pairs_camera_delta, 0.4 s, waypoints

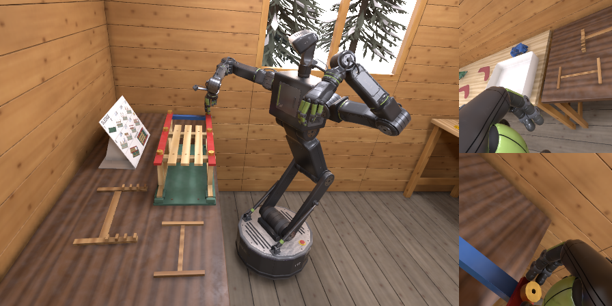R -131 -255 1704, -7 87 48, -18 -49 85, 27, tips 15 26 124, 24 67 125, 6 69 125, -10 43 55, -22 42 50. L 275 -115 976, -8 88 48, 77 -25 59, 33, tips 16 -23 124, 24 -71 126, 7 -71 125, -10 -40 66, -21 -39 60. Base. Camera 831, 7 -87 -48

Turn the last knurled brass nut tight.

R: position x=+1 y=-1 z=+0 rotation rx=+0.3 ry=-3.0 rz=-1.9 grip=+3 thumb thumb_x=+0 thumb_y=-1 thumb_z=+0 index index_x=+0 index_y=+2 index_z=+0 middle middle_x=+0 middle_y=+1 middle_z=+0 ring ring_x=+0 ring_y=-1 ring_z=+4 little little_x=+0 little_y=-2 little_z=+4 | L: position x=+0 y=+0 z=+0 grip=+1 thumb thumb_x=+0 thumb_y=+0 thumb_z=+1 index index_x=+0 index_y=+0 index_z=+0 middle middle_x=+0 middle_y=-1 middle_z=+1 ring ring_x=+0 ring_y=+0 ring_z=-1 little little_x=+0 little_y=+0 little_z=+0
